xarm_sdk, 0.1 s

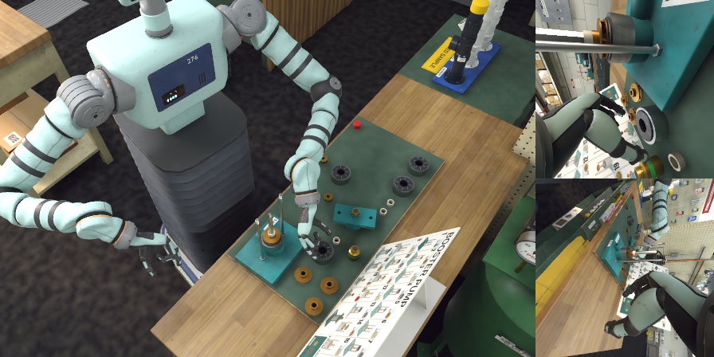R 398 -308 163, 55 -15 -82, 26 97 0, 32, tips 12 8 104, 12 70 106, 5 37 62. L 564 45 68, 63 23 -74, -34 94 0, 46, tips 12 1 105, 13 -79 106, 6 -37 62. Base. Camera 949 -385 1144, -48 35 -80, 64 76 -5
right.set_servo_cartesian([397.6, -308.0, 162.8, 179.8, 34.9, 164.7])
right.set_gripper_position(339)
right.move_thumb(12.3, 8.5, 104.5)
right.move_index(12.3, 69.8, 105.6)
right.move_middle(5.1, 36.5, 62.3)
left.set_servo_cartesian([563.8, 45.4, 67.8, 179.8, 41.8, -160.3])
left.set_gripper_position(485)
left.move_thumb(12.4, 0.6, 104.7)
left.move_index(12.8, -78.9, 105.6)
left.move_middle(5.6, -37.0, 62.1)
base.move(0.0, 0.0, 0.0)

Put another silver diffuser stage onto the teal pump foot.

right.set_servo_cartesian([397.7, -308.0, 162.7, 179.8, 34.9, 164.8])
right.set_gripper_position(342)
right.move_thumb(12.0, 8.2, 104.5)
right.move_middle(5.2, 37.1, 61.9)
left.set_servo_cartesian([563.7, 45.0, 66.0, 179.8, 41.8, -160.3])
left.set_gripper_position(489)
left.move_thumb(12.5, 1.0, 104.6)
left.move_index(12.8, -79.2, 105.6)
left.move_middle(5.6, -37.0, 62.2)
base.move(-0.1, -0.1, 0.0)
